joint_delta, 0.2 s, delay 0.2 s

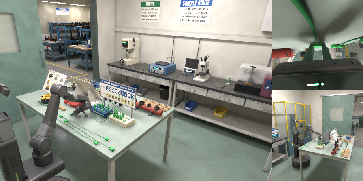R joints -13 39 77 55 81 65, 502 252 17, -29 77 -57, -94 -35 0, 24. Torso joints 250. Base. Camera -378 -1280 948, 73 58 -36, 63 -77 4

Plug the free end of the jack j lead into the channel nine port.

R520462438435562518476
